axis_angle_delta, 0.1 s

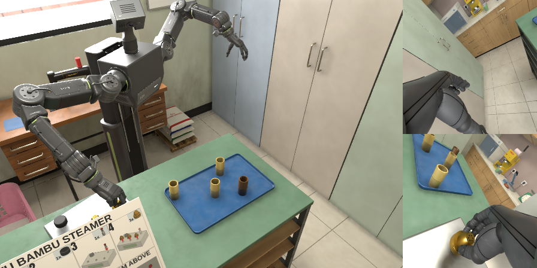R 340 -543 107, 1 0 -100, 98 18 1, 19, tips 12 23 104, 19 54 105, 4 54 105, -9 35 47, -18 35 43. L 412 391 295, 0 0 -100, -100 0 0, 81, tips 13 10 103, 18 -89 104, 3 -90 105, -11 -90 102, -24 -88 86. Base. Camera 915 -991 929, -36 70 -62, 89 45 -2

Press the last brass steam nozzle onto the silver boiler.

right position: -0.1 0.0 -1.2; rotation: 0.31 0.95 0.00 0.3; gripper: 0.4; thumb: 0.3 3.0 -1.3; index: -0.2 -1.6 -0.6; middle: 0.0 -1.5 -0.7; ring: 0.0 0.0 0.0; little: 0.0 0.0 0.0
left position: 0.0 0.0 0.0; rotation: 0.90 0.43 -0.03 0.1
base: 0.0 0.0 0.0
